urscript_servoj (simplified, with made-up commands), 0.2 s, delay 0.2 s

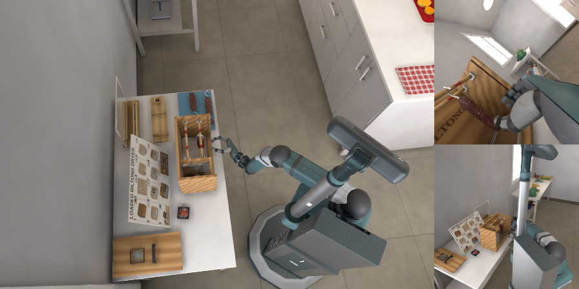R joints -82 91 77 -83 93, 119 677 871, -49 87 10, 87 49 0, 30, tips 15 24 124, 21 69 125, 4 70 125. Torso joints 736. Base. Camera -460 330 2426, 35 20 -92, 51 -86 1
servoj([-1.4349, 1.5857, 1.3508, -1.4431, 1.6312])
rq_move(174)
set_thumb([0.015, 0.024, 0.124])
set_index([0.021, 0.069, 0.125])
set_middle([0.004, 0.070, 0.125])
set_torso([0.736])
set_base([0.000, 0.000, 0.0000])

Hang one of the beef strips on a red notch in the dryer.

servoj([-1.4543, 1.5932, 1.3016, -1.3938, 1.6337])
rq_move(173)
set_index([0.021, 0.069, 0.126])
set_base([0.000, 0.000, 0.0001])
